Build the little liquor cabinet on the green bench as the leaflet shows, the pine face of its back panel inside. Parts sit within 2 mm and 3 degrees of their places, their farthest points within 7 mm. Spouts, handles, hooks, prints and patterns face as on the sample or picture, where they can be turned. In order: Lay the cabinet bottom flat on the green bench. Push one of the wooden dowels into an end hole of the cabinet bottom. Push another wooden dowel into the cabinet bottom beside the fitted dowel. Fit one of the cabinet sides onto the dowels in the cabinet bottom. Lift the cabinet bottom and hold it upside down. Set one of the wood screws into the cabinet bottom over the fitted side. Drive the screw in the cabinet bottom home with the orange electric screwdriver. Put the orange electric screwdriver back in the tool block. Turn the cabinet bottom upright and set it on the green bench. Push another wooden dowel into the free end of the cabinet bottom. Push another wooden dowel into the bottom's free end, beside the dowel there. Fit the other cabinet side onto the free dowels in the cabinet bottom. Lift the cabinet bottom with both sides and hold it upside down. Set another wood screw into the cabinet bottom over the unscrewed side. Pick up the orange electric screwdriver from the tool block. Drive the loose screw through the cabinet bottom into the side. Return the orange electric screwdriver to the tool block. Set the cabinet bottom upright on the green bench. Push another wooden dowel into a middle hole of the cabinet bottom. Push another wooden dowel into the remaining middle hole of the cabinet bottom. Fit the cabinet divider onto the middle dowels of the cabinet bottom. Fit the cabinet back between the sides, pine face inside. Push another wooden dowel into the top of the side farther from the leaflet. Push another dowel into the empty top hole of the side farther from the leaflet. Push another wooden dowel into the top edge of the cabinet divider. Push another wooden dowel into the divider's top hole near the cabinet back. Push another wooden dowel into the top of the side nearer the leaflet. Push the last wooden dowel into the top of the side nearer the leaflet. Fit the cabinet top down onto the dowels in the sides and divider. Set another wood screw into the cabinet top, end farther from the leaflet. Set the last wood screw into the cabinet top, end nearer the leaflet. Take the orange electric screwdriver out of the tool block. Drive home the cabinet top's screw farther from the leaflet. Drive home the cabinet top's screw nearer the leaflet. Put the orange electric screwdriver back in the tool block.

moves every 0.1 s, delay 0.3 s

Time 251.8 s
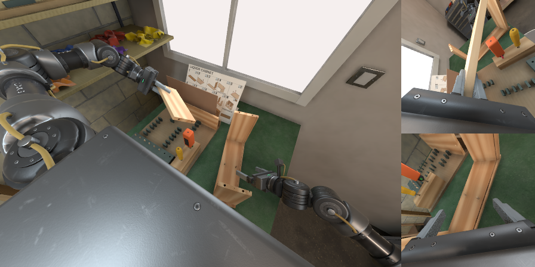C556 R555659304459568560591532526110e628611216 L465604376584548474446579473015e377552335 E534555

R500500500 L538491486516507491500
L538493486516507492500
L538494486516507492500e513498513
L536496486516507492500e514497514
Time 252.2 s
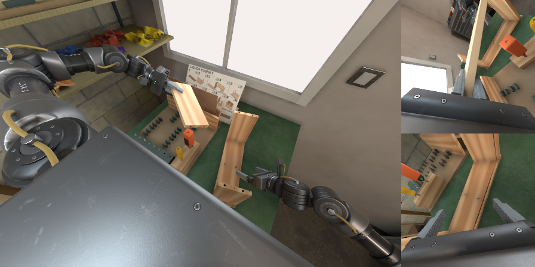C556 R555659304459568560591532526110e628611216 L481599371587542475456590497015e379552337 E534555

L535497485517508493500
L534499484517507494500
L533499484517507494500
L533501483517507494500
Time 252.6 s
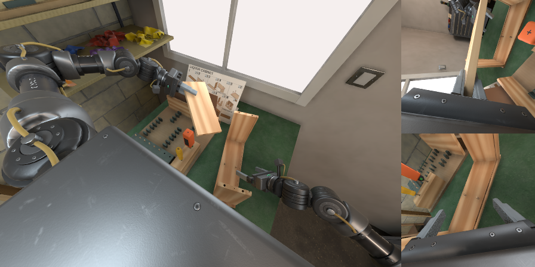C556 R555659305459568560591532526110e628611216 L496597365589538475467592522015e384552342 E534555

L532502483517507495500
L530503482517507496500
L529504481517508496500e523498515
L528506480517508497500
